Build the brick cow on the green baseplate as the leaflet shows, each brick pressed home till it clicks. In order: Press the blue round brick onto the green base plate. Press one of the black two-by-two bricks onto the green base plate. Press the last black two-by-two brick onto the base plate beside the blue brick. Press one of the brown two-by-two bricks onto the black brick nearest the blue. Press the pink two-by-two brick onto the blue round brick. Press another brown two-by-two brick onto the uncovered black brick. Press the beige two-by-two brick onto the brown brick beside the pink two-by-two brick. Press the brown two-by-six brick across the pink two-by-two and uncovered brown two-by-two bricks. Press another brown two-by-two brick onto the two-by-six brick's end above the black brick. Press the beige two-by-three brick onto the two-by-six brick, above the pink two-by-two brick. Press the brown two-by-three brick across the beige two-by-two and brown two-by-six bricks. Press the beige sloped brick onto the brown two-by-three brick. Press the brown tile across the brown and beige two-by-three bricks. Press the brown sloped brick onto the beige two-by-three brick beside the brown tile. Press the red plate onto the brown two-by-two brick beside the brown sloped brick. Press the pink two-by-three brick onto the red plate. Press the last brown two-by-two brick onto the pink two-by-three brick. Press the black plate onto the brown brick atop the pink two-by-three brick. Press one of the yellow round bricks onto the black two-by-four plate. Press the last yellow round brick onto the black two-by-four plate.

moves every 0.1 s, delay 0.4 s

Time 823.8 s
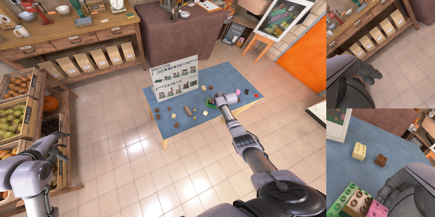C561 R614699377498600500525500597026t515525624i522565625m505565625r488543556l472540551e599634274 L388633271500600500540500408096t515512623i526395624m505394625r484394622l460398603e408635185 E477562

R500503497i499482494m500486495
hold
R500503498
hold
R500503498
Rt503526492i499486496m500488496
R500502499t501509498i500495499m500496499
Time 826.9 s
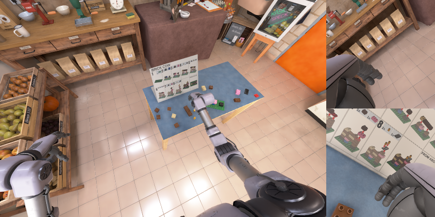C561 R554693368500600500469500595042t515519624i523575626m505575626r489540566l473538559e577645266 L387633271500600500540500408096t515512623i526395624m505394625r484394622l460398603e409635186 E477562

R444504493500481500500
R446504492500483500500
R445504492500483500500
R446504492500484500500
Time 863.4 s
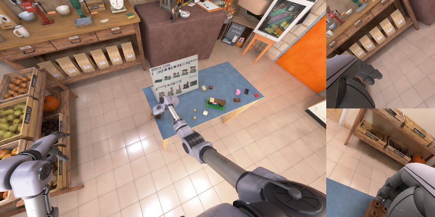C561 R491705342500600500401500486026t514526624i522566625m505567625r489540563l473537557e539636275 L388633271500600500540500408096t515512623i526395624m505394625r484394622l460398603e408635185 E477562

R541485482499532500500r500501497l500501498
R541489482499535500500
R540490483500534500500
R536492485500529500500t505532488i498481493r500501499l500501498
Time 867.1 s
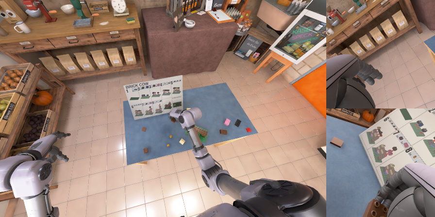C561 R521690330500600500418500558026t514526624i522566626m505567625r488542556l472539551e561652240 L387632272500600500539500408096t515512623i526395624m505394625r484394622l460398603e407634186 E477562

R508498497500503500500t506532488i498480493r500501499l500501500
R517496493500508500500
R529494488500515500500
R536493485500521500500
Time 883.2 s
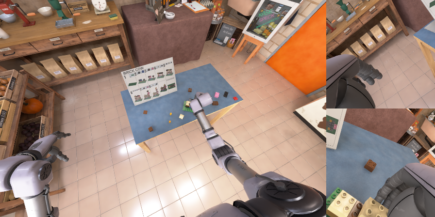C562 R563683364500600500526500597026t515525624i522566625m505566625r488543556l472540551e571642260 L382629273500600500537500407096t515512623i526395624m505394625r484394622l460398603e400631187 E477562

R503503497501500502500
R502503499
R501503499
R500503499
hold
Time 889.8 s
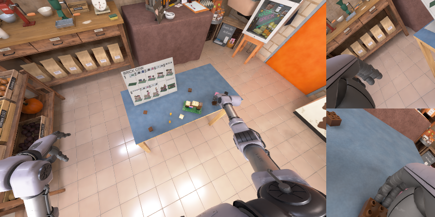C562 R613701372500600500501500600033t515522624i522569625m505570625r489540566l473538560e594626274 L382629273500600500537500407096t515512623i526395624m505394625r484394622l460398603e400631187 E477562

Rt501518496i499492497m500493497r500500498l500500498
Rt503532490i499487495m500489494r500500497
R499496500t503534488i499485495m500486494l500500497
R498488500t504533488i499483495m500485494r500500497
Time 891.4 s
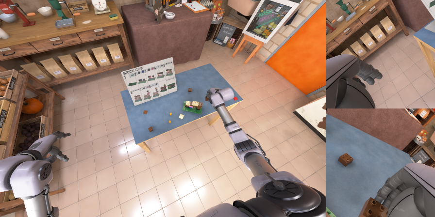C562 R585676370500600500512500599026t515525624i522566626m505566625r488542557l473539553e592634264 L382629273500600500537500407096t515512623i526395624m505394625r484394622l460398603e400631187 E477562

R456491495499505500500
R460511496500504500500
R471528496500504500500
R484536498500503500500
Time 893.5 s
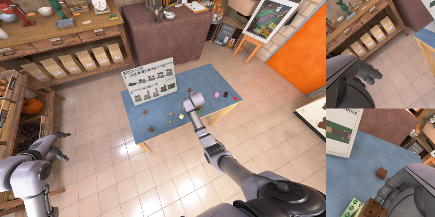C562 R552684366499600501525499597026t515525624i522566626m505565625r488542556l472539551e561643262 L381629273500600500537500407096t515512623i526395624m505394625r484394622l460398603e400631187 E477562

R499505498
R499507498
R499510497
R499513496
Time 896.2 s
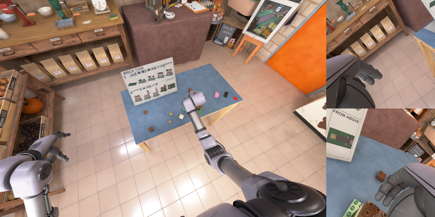C562 R548677361499600501515499599043t515518624i523575626m505575625r489540564l473539557e562645256 L381629273500600500537500407096t515512623i526395624m505394625r484394622l460398603e400631187 E477562

R486514478500464500500
R488520482500465500500
R491527487500465500500
R494531491499468501500
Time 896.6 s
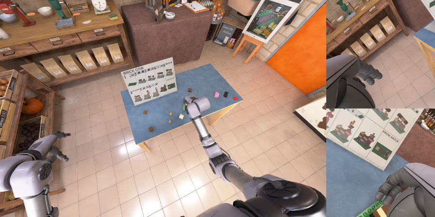C562 R541678349500600501466499594042t515518624i523575626m505575625r489540566l473538559e569646249 L382629273500600500537500407096t515512623i526395624m505394625r484394622l460398603e400631187 E477562

R497528496499475501500
R500521499500484500500
R500512500500493500500
hold
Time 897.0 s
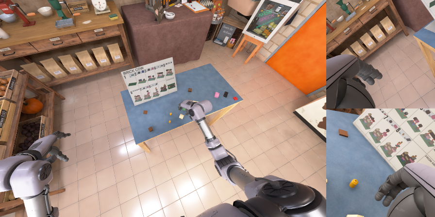C562 R536687342500600501425500566042t515518624i523575626m505575625r489540566l473538559e574645250 L381629273500600500537500407096t515512623i526395624m505394625r484394622l460398603e400631187 E477562

hold
R501499500500500500500
R501501500
R500507500500499500500
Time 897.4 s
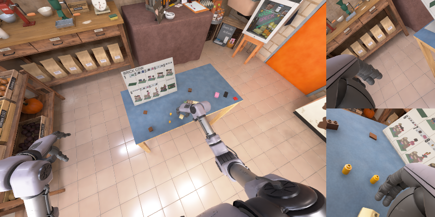C562 R535695341500600500413500550042t515518624i523575626m505575625r489540566l473538559e574644253 L381629273500600500537500407096t515512623i526395624m505394625r484394622l460398603e400631187 E477562

R499513501
R499516501500499500500
R499514500
R500510500
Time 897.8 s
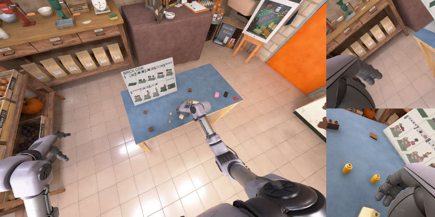C562 R535695341500600500413500549042t515518624i523575626m505575625r489540566l473538559e574644253 L382629273500600500537500407096t515512623i526395624m505394625r484394622l460398603e400631187 E477562

R500507500
hold
hold
hold
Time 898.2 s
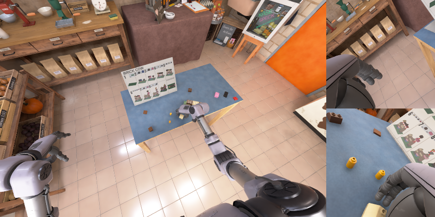C562 R535701341500600500413500549042t515518624i523575626m505575625r489540566l473538559e572644253 L381629273500600500537500407096t515512623i526395624m505394625r484394622l460398603e400631187 E477562

Rt500503501i500496500m500497501
Rt500504501i499495500m500496501
Rt500504500i499494500m500495500
Rt500505500i499494500m500494500
Rt500505500i499494500m500494500
Ri499494500m500494500
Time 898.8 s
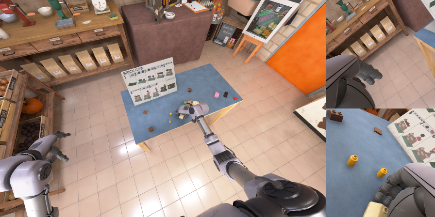C562 R535702341500600500413500549040t515519624i523574626m505574626r489540566l473538559e572644253 L382629273500600500537500407096t515512623i526395624m505394625r484394622l460398603e400631187 E477562

Rt500501500i500498500m500499500
Rt501514496i499493498m500494497r500500499l500500499
Rt502527492i499488496m500489495r500500497l500500497
Rt503535487i499483494m500484493
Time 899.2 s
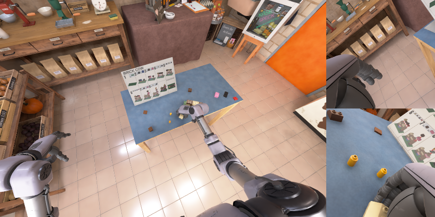C562 R535702341500600500413500549029t515523625i522567626m505567626r489540566l473538559e572644253 L381629273500600500537500407096t515512623i526395624m505394625r484394622l460398603e400631187 E477562

R500496500i499483494r500500497
R500488500t504534487i498481494m500483493r500500497l500500498
R501478501500504500500t505534487l500500498
R502468503500512500500r500500497l500500498
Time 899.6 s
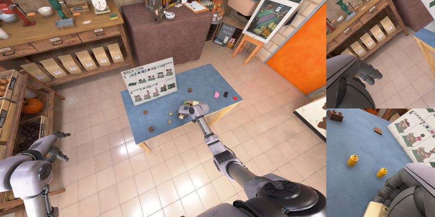C562 R535702341500600500413500549026t515525624i522566626m505566625r489540564l473538557e572644253 L382629273500600500537500407096t515512623i526395624m505394625r484394622l460398603e400631187 E477562

R503466506500521500500r500501497l500500498
R505468510500529500500
R507474513500533500500r500501497l500501498
R510479516500534500500
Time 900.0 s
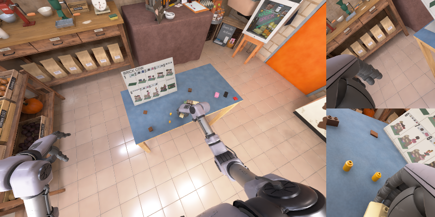C562 R536693342500600500417500555026t514526624i522566626m505566625r489540561l473538555e574645252 L382629273500600500537500407096t515512623i526395624m505394625r484394622l460398603e400631187 E477562

R511483519500534500500
R512487522500534500500r500501499l500501499
R513490524500534500500
R514492525500534499500
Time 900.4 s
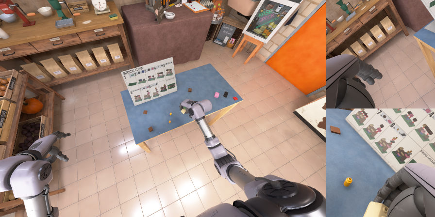C562 R538683346500600500443500582026t514526624i522566626m505566625r488541557l473538553e572646249 L381629273500600500537500407096t515512623i526395624m505394625r484394622l460398603e400631187 E477562

R516494527500533499500l500501499
R516497529500530499500
R515501526500522499500
R511507518
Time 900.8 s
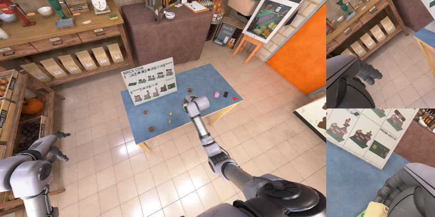C562 R545677356499600500495500600026t514526624i522566626m505566625r488542556l472539552e564645254 L382629273500600500537500407096t515512623i526395624m505394625r484394622l460398603e400631187 E477562

R506509509
R503506503
hold
hold
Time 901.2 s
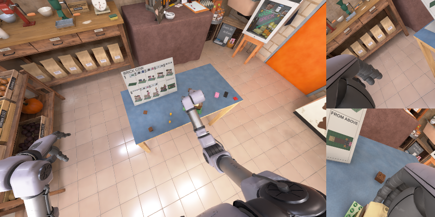C562 R551677366499600500526500597026t514526624i522566626m505566625r488543556l472540551e560642263 L382629273500600500537500407096t515512623i526395624m505394625r484394622l460398603e400631187 E477562

hold
R499503499500501501500
R498505498
R498505499501501501500
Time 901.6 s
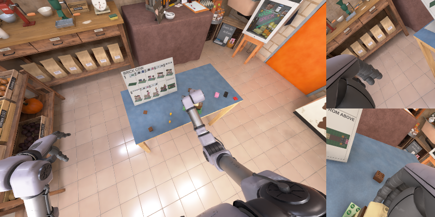C562 R551679367500600500526500597026t514526624i522566626m505566625r488543556l472540551e560642264 L382629273500600500537500407096t515512623i526395624m505394625r484394622l460398603e400631187 E477562

R499503500
R499501500500500500500t506534486i498481493
hold
R500501499
R501501498
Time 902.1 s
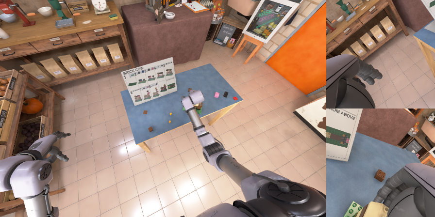C562 R551680367499600501527500596026t514526624i522566626m505566625r488543556l472540551e559642263 L381629273500600500537500407096t515512623i526395624m505394625r484394622l460398603e400631187 E477562

R502501500
R501501502
R500501501
R498502499
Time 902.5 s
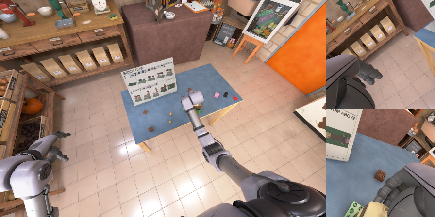C562 R551680367499600501527500596025t515526624i522566626m505566625r488543556l472540551e559642263 L381629273500600500537500407096t515512623i526395624m505394625r484394622l460398603e400631187 E477562

R499504499
R500506498
R500508498
R500510497
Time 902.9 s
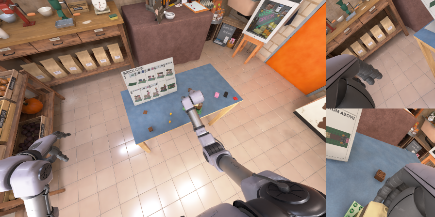C562 R551681367499600501527500596025t516526624i522566626m505566625r488543556l472540551e559642263 L382629273500600500537500407096t515512623i526395624m505394625r484394622l460398603e400631187 E477562

hold
Rt504534487m500485494
R500505498
R500503498
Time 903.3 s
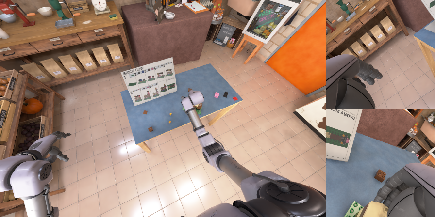C562 R551682367499600501527499596025t516525624i522566626m505565625r488543556l472540551e559642263 L382629273500600500537500407096t515512623i526395624m505394625r484394622l460398603e400631186 E477562

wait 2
R500502499t503526492i499486496m500488496
R500501499t501509498i500495499m500496499
Rt500499500i500501500m500501500
R500500500
R500499500i500501500
R500497500t500500499m500501500
R500492500t500498500i500503500m500503500
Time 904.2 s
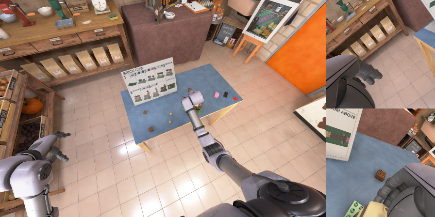C562 R551681367499600501527500596027t516524624i522566626m505566626r488543556l472540551e559642263 L382629273500600500537500407096t515512623i526395624m505394625r484394622l460398603e400631187 E477562

R500487500t500495500i501507500m500507500r500499503l500499502
R500482500t500494500i501508499m500507499r500499505l501498505
R500480500t500496500i500505499r500499505l501498506
R500479500t499499500i500502500m500502500r500499506l500499505
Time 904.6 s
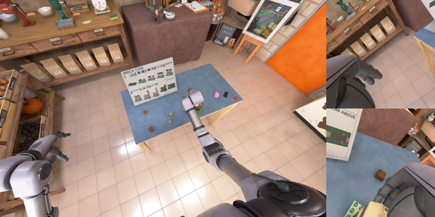C562 R551681367499600500527500596031t516523624i522568626m505568626r488543556l472540551e559642263 L381629273500600500537500407096t515512623i526395624m505394625r484394622l460398603e400631187 E477562

R500481500500500499500r500499505l500500504
R500489500r500499504
R500496500t500501500i500499500
hold
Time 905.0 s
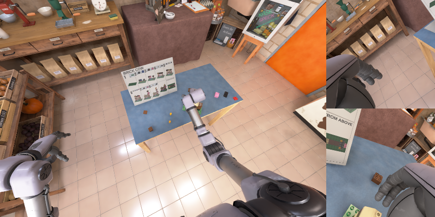C562 R551673367499600501527500596043t516517624i523575625m505575625r488541561l473538556e560641264 L382629273500600500537500407096t515512623i526395624m505394625r484394622l460398603e400631187 E477562

hold
Rt500499500i500501500m500499500
Rt500493502i501509502m500491497
Rt500482501i502520501m500475479
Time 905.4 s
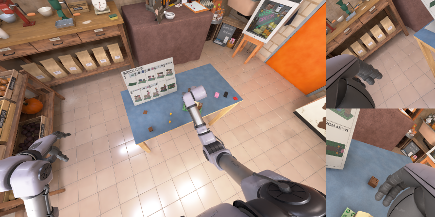C562 R551669367500600501527500596042t515518624i523575626m505575625r489540566l473538559e560641265 L382629273500600500537500407096t515512623i526395624m505394625r484394622l460398603e400631187 E477562

Rt500474499i502524499m500469459
Rt500477498i502519498m500478458
Rt500485498i501512498m500493474
Rm500500487
Rm500501494
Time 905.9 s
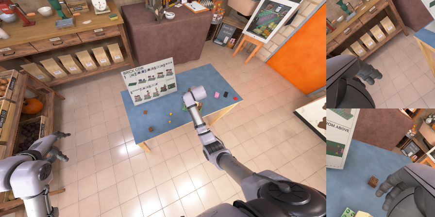C562 R551669367500600501527500596054t515503625i525593627m505551605r489540566l473538559e560641265 L382629273500600500537500407096t515512623i526395624m505394625r484394622l460398603e400631187 E477562

Rm500500496
B501503503
B501515510
B502531520
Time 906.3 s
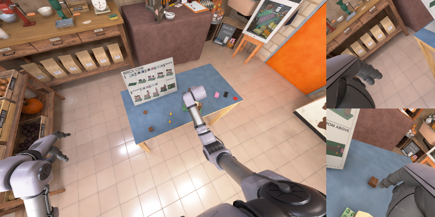C562 R551669367500600501527500596071t515488623i526604625m505544576r489540566l473538559e560641265 L382629273500600500537500407096t515512623i526395624m505394625r484394622l460398603e400631187 E477562

B502546530
B502555536
B502557537
B503555536
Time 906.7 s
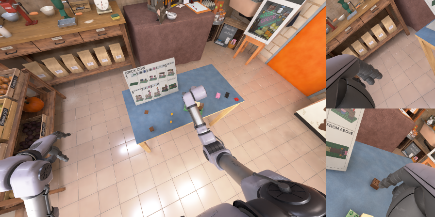C562 R547672368500600501524499597071t515488623i526604625m505544574r489540566l473538559e558645266 L381633268500600500540500409096t515512623i526395624m505394625r484394622l460398603e402635182 E477562

B502545530
B502532522
B501517512
hold
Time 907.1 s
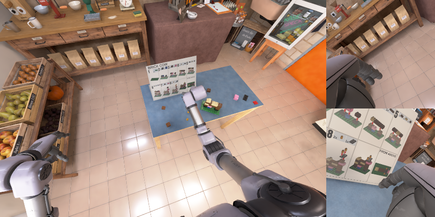C562 R546673368500600501523500597071t515488623i526604625m505544574r489540566l473538559e563645268 L381633268500600500541500409096t515512623i526395624m505394625r484394622l460398603e405634185 E477562

hold
hold
hold
hold
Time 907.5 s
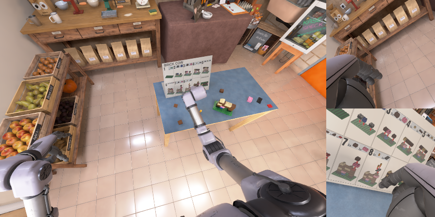C563 R556675367500600501524500597071t515488623i526604625m505544574r489540566l473538559e568647266 L389635268500600500540500408096t515512623i526395624m505394625r484394622l460398603e411637182 E477562

hold
hold
hold
hold
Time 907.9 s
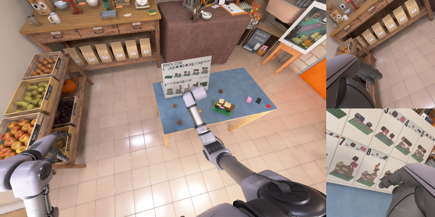C563 R556675367500600501524500597071t515488623i526604625m505544574r489540566l473538559e568647266 L389635268500600500540500408096t515512623i526395624m505394625r484394622l460398603e411637182 E477562

R494507500500501500500t500506501i500498500
R487515500500502500500t500509502i499495501
R479524500500504500500t500512501i499492500
R473530501500506500500t500511499i499493499
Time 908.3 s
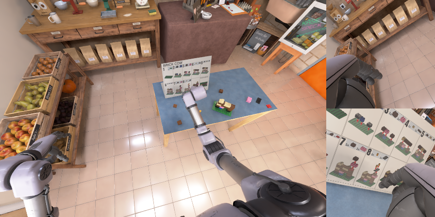C563 R556675367500600501524500597071t515488623i526604625m505544574r489540566l473538559e568647265 L390635268500600500540500408096t515512623i526395624m505394625r484394622l460398603e411637182 E477562

R468536501500507500500t500511495i499494499
R465540501500508500500t500510490i499494497
R467537501501508500500t500510487i499492493
R470533501501506500500t500510488i499490489
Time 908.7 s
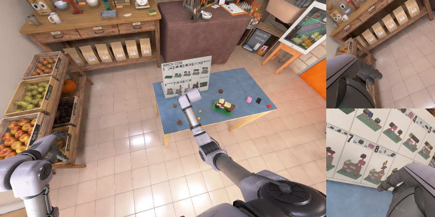C563 R548684367500600500529500596054t515500624i525594626m505544574r489540566l473538559e560647264 L390635268500600500540500408096t515512623i526395624m505394625r484394622l460398603e411637182 E477562

R478525500500504500500t500504493i499491486
R485518500t500504497i499491490
R493509500500501500500t500503499i500496495
Rt501500500i500501500
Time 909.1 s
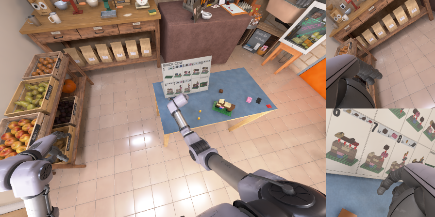C563 R535700367500600501539500592035t515514611i524583619m505544574r489540566l473538559e548644266 L390635268500600500540500408096t515512623i526395624m505394625r484394622l460398603e411637182 E477562

Rt500502500i500499500
Ri500498500
R500500500
hold
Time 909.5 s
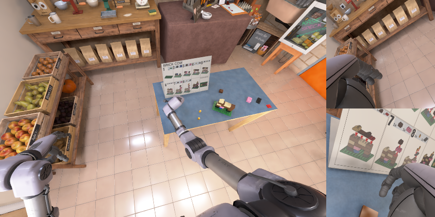C563 R530704367500600500541500591028t516517609i524577610m505544574r489540566l473538559e544643268 L390635268500600500540500408096t515512623i526395624m505394625r484394622l460398603e411637182 E477562

R500503500
R500510500
R501515500
R501515500
R500512500
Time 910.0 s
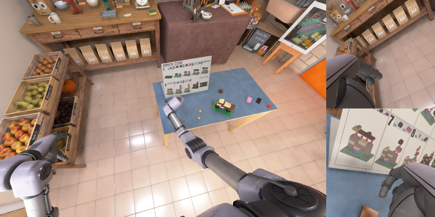C563 R530705367500600500541500591025t515519609i523574610m505544574r489540566l473538559e544643268 L390635268500600500540500408096t515512623i526395624m505394625r484394622l460398603e411637182 E477562

R500508500
R500505500
hold
hold
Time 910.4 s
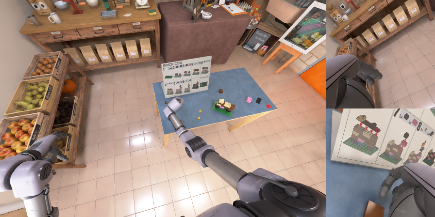C563 R530711367500600500541500591025t515519609i523574610m505544574r489540566l473538559e544642269 L390635268500600500540500408096t515512623i526395624m505394625r484394622l460398603e411637182 E477562

hold
Rt500503500i499496500
Rt500505500i499495500
Ri499495500
Rt500503500i499495500
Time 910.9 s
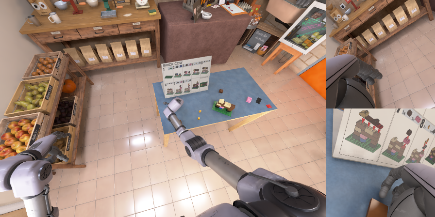C563 R530712367500600500541500591025t515519609i523574610m505544574r489540566l473538559e544641270 L390635268500600500540500408096t515512623i526395624m505394625r484394622l460398603e411637182 E477562

Rt500502500i499495500
Ri499495500
Rt500502500
Rt501500499i500498498m500500499
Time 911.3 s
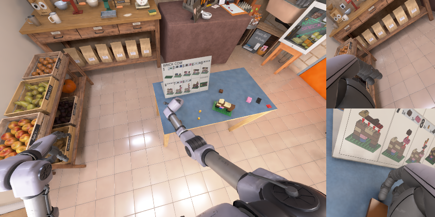C563 R530712367500600500541500591018t515524609i523568610m505544574r489540566l473538559e544641270 L390635268500600500540500408096t515512623i526395624m505394625r484394622l460398603e411637182 E477562

Rt501502499i500497498m500500497r500500497l500500498
Ri500497498
R500499500t500504499i500496499m500500497r500500497l500500497
R500496500i500495499m500500497r500500497
R501491500m500500497l500500498
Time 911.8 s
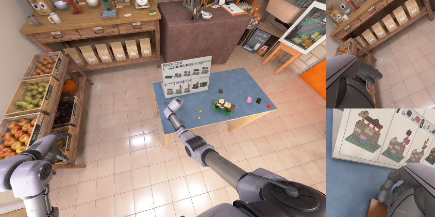C563 R530712367500600500541500591015t515524608i523565609m505544574r489540566l473538559e544641270 L390635268500600500540500408096t515512623i526395624m505394625r484394622l460398603e411637182 E477562

R504485500m500500497r500500497l500500498
R512479499
R524476499500501500500m500500497r500501498l500501498
R537476498
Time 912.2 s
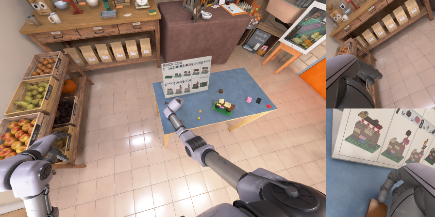C563 R531711367500600500541500591015t515525609i523565610m505544570r489540561l473538556e544642269 L390635268500600500540500408096t515512623i526395624m505394625r484394622l460398603e411637182 E477562

R547478498500502501500
R552481497500502501500m500501498r500501499l500501498
R553483497500502500500
R553483498500503500500
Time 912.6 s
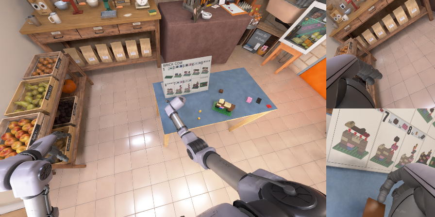C563 R537702367500600501542500591015t515525609i522565610m505544567r488541559l473539554e551646265 L390635268500600500540500408096t515512623i526395624m505394625r484394622l460398603e411637182 E477562

R553483498500503501500
R552483498501503501500
R554483497501503500500
R553483497500503500500
